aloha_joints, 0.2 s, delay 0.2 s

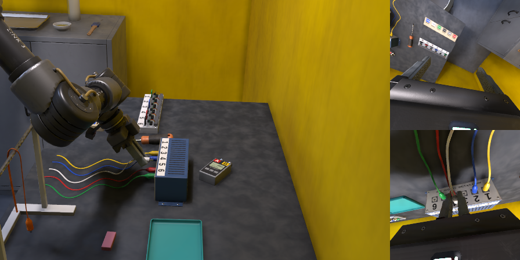R joints 38 30 -76 103 -56 -78 144, 475 -191 870, 54 -15 -83, 26 96 0, 13. L joints -32 134 40 115 -72 32 147, 445 391 1301, 0 0 -100, 0 100 0, 110. Torso joints 910. Camera 310 -1277 1533, 24 85 -46, 97 -25 4
[-0.554, 2.337, 0.702, 2.012, -1.262, 0.560, 2.568, 1.00, 0.667, 0.518, -1.329, 1.791, -0.972, -1.364, 2.512, 0.11, 0.910]

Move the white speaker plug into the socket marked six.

[-0.555, 2.334, 0.700, 2.010, -1.262, 0.558, 2.564, 1.00, 0.805, 0.688, -1.640, 1.869, -0.660, -1.263, 2.454, 0.00, 0.911]
